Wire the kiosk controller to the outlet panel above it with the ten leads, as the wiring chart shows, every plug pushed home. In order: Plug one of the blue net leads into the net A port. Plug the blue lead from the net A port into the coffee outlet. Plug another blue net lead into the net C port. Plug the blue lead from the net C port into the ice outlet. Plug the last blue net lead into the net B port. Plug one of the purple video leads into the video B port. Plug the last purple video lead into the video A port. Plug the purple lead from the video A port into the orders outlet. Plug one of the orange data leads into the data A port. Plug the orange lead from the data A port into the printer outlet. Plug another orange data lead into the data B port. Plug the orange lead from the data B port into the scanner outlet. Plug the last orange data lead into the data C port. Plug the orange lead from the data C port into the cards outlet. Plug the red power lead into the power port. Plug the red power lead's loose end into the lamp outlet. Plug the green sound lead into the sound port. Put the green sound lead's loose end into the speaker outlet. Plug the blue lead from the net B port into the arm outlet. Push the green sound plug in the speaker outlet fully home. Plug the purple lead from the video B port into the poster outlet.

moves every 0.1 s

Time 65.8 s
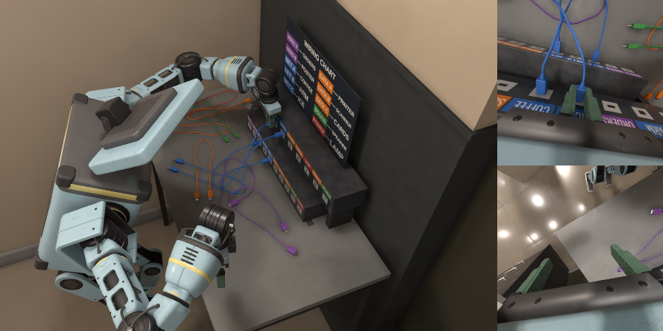C547 R483787427500600500489500599110e445755363 L524808594509599504462500592015e448762621

L498499499
hold
hold
L498499499500500501514
hold
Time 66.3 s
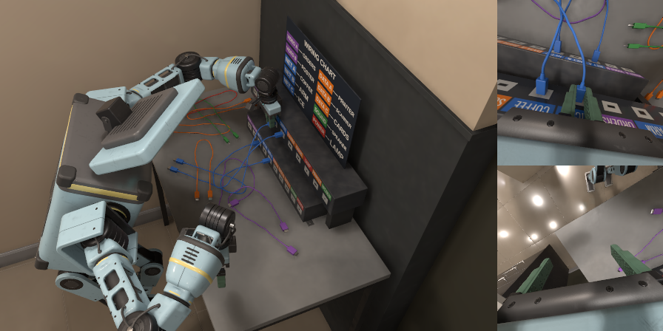C547 R483787427500600500489500599110e445755363 L524808594509599504462500592016e448762621

hold
hold
L500499500
L498492500
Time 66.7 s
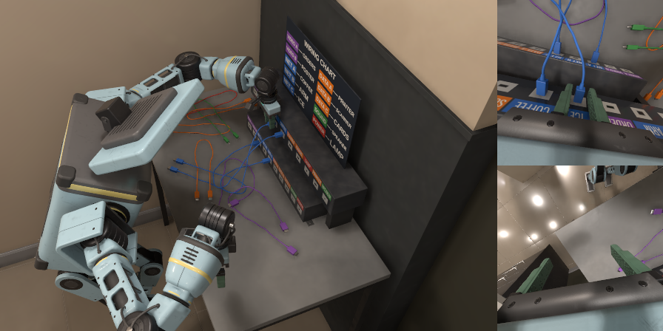C547 R483787427500600500489500599110e445755363 L524807594509600504462500592029e448762621

L495484498
L486481494
L478484491e487492510
L477490492e487493510
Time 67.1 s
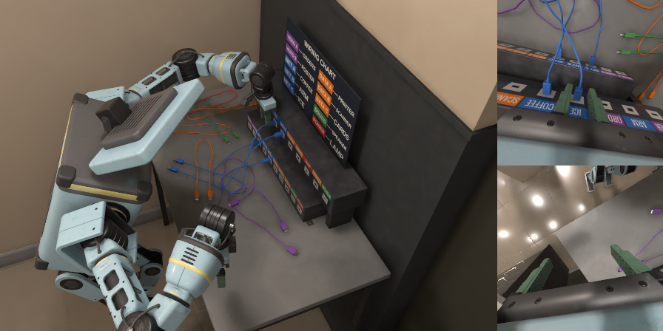C547 R483787427500600500489500599110e445755363 L518800591509599504462500592029e445759623

L482495493
L491498496
hold
L500500500
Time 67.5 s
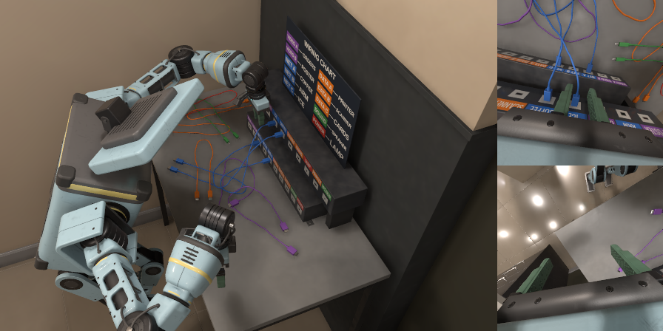C547 R483787427500600500489500599110e445755363 L513799589509600504462500592029e443758625

hold
B500500501
B500504510
B499510527
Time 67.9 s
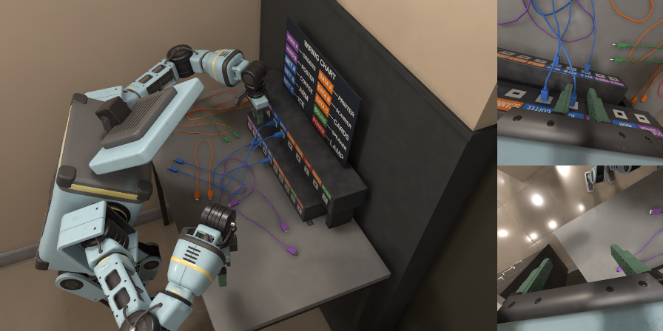C547 R484787429500600501487499599110e446755364 L511799592509600504460499592029e441758626

B498515544
B497519556
B497521560
B498521558
